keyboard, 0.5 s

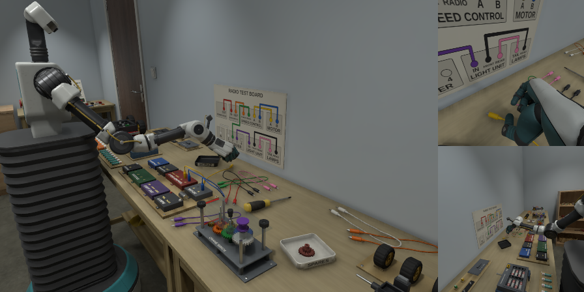R 32 474 1274, 19 86 48, 93 1 -38, 8, tips 17 30 107, 17 64 108, 6 43 74, -10 40 66, -22 39 59. Base. Camera 533, -1 31 95, 100 3 0

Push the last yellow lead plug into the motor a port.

> f11
